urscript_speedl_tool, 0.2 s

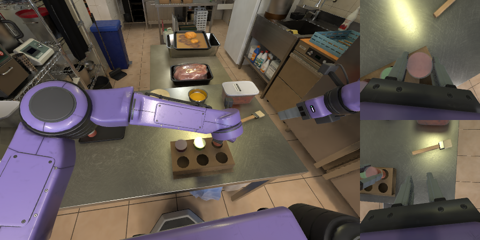R 361 342 306, -17 86 47, 94 0 34, 30. L 164 457 304, 24 87 43, 87 0 -49, 49. Base. Head -10 51. Camera 575, 0 77 63, 100 0 0

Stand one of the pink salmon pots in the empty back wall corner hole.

speedl(in_tool([0.000, 0.000, 0.000, 0.00, 0.00, 0.00]), a=5) # right
rq_move(173) # right
speedl(in_tool([0.000, 0.000, 0.000, 0.00, 0.00, 0.00]), a=5) # left
rq_move(134) # left
set_base([0.000, 0.000, 0.00])
set_head([0.00, 0.00])
